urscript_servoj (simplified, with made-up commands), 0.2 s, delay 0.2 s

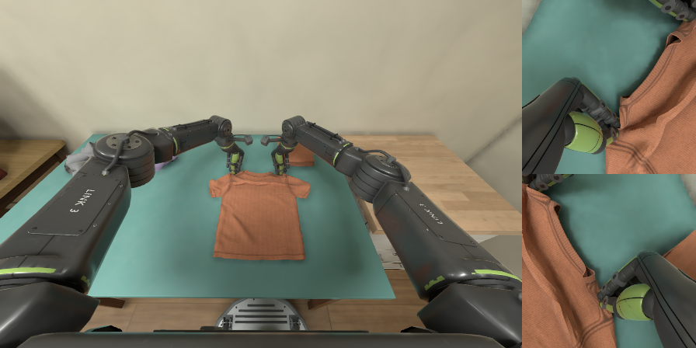R joints 75 10 -80 44 74 -72 10, 604 -80 825, -40 -13 -91, 82 39 -42, 0, tips 14 44 125, 22 51 126, 4 53 126, -13 51 122, -28 53 110. L joints 86 12 -109 45 103 -60 8, 609 110 824, -40 13 -91, -83 38 42, 0, tips 13 -39 124, 22 -50 125, 3 -52 125, -13 -51 122, -29 -53 110. Torso joints 403. Base. Head 0 48. Camera 104 0 1370, 67 0 -74, 0 -100 0
right: servoj([1.3044, 0.1702, -1.3903, 0.7699, 1.2981, -1.2543, 0.1748])
right: rq_move(255)
right: set_thumb([0.014, 0.044, 0.125])
right: set_index([0.022, 0.051, 0.126])
right: set_middle([0.004, 0.053, 0.126])
right: set_ring([-0.013, 0.051, 0.122])
right: set_little([-0.028, 0.053, 0.110])
left: servoj([1.4930, 0.2142, -1.9105, 0.7807, 1.7908, -1.0429, 0.1383])
left: rq_move(255)
left: set_thumb([0.013, -0.039, 0.124])
left: set_index([0.022, -0.050, 0.125])
left: set_middle([0.003, -0.052, 0.125])
left: set_ring([-0.013, -0.051, 0.122])
left: set_little([-0.029, -0.053, 0.110])
set_torso([0.403])
set_base([0.000, 0.000, 0.0000])
set_head([0.0024, 0.8357])

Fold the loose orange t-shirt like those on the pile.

right: servoj([1.3017, 0.1696, -1.3852, 0.7622, 1.2985, -1.2425, 0.1662])
right: rq_move(178)
right: set_thumb([0.015, 0.025, 0.124])
right: set_index([0.021, 0.068, 0.125])
right: set_middle([0.004, 0.069, 0.125])
right: set_ring([-0.012, 0.068, 0.122])
right: set_little([-0.028, 0.071, 0.109])
left: servoj([1.4870, 0.2001, -1.9032, 0.7459, 1.7962, -1.0508, 0.1169])
left: rq_move(175)
left: set_thumb([0.015, -0.024, 0.125])
left: set_index([0.021, -0.070, 0.125])
left: set_middle([0.004, -0.069, 0.126])
left: set_ring([-0.012, -0.069, 0.121])
left: set_little([-0.028, -0.070, 0.110])
set_base([0.000, 0.000, 0.0001])
set_head([0.0053, 0.8355])
